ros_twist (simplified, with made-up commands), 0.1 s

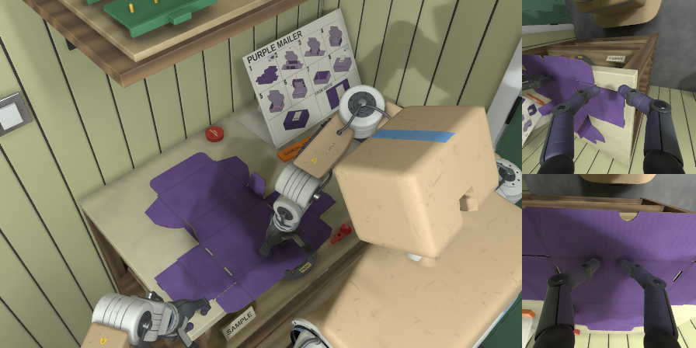R 368 -33 19, 22 0 -98, 1 100 0, 27, tips 0 -22 146, 0 22 147. L 327 244 61, 13 -47 -87, 6 88 -47, 26, tips 0 22 146, 0 -21 146. Base. Camera -123 451 1053, 50 -45 -74, -67 -75 0

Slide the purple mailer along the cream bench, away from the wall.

right_twist: {linear: {x: -0.007, y: 0.001, z: 0.001}, angular: {x: 0.00, y: 0.00, z: 0.00}}
right_gripper: {position: 0.034}
right_thumb: {thumb_x: 0.000, thumb_y: 0.000, thumb_z: 0.000}
right_index: {index_x: 0.000, index_y: 0.000, index_z: 0.000}
left_twist: {linear: {x: -0.037, y: 0.000, z: -0.002}, angular: {x: 0.00, y: 0.00, z: 0.00}}
left_gripper: {position: 0.026}
left_thumb: {thumb_x: 0.000, thumb_y: 0.000, thumb_z: 0.000}
left_index: {index_x: 0.000, index_y: 0.000, index_z: 0.000}
cmd_vel: {linear: {x: 0.000, y: 0.000}, angular: {z: 0.00}}
